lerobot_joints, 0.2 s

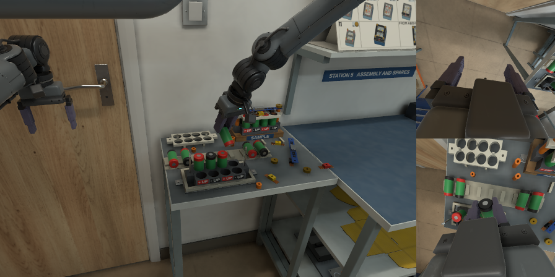R joints 50 80 -101 118 -17 -26 88, 352 -350 139, 39 16 -91, 28 -96 -5, 31. L joints 1 -2 -13 106 -5 -107 17, 418 146 174, 0 0 -100, 0 -100 0, 94. Torso joints 583. Base. Camera -325 -77 507, 83 -27 -49, -30 -95 2
{"right_j1.pos": 49.5, "right_j2.pos": 80.0, "right_j3.pos": -101.0, "right_j4.pos": 117.6, "right_j5.pos": -16.7, "right_j6.pos": -26.4, "right_j7.pos": 88.1, "right_grip.pos": 33, "left_j1.pos": 0.6, "left_j2.pos": -1.6, "left_j3.pos": -12.8, "left_j4.pos": 105.9, "left_j5.pos": -4.8, "left_j6.pos": -107.0, "left_j7.pos": 17.4, "left_grip.pos": 100, "t1.pos": 582.8, "forward.pos": 0.0, "left.pos": 0.0, "turn_left.pos": 0.0}

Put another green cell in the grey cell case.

{"right_j1.pos": 40.7, "right_j2.pos": 85.4, "right_j3.pos": -106.1, "right_j4.pos": 117.8, "right_j5.pos": 11.8, "right_j6.pos": -14.7, "right_j7.pos": 67.8, "right_grip.pos": 0, "left_j1.pos": 0.7, "left_j2.pos": -1.6, "left_j3.pos": -12.9, "left_j4.pos": 105.9, "left_j5.pos": -4.8, "left_j6.pos": -106.9, "left_j7.pos": 17.5, "left_grip.pos": 100, "t1.pos": 582.8, "forward.pos": -0.1, "left.pos": -0.2, "turn_left.pos": 0.0}
